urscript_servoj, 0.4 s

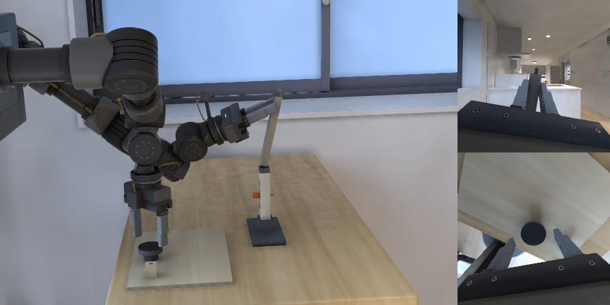R joints 94 5 -123 104 -57 -4 141, 445 -73 814, -1 0 -100, 70 -71 -1, 78. L joints 49 7 -75 75 62 -19 -167, 734 52 1076, 92 -7 39, 1 -98 -20, 22. Torso joints 735. Base. Camera 588 -1518 1367, 3 97 -25, 100 -4 -3
servoj([1.6347, 0.0943, -2.1494, 1.8128, -0.9953, -0.0634, 2.4692]) # right
rq_move(75) # right
servoj([0.8570, 0.1238, -1.3078, 1.3127, 1.0802, -0.3280, -2.9086]) # left
rq_move(204) # left
set_torso([0.735])
set_base([0.000, 0.000, 0.0000])

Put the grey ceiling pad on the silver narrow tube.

servoj([1.5752, 0.0833, -2.1715, 1.7633, -0.9768, -0.1016, 2.4363]) # right
rq_move(167) # right
servoj([0.8345, 0.0949, -1.2987, 1.2483, 1.1246, -0.2371, -2.8474]) # left
rq_move(255) # left
set_base([0.000, 0.000, 0.0002])
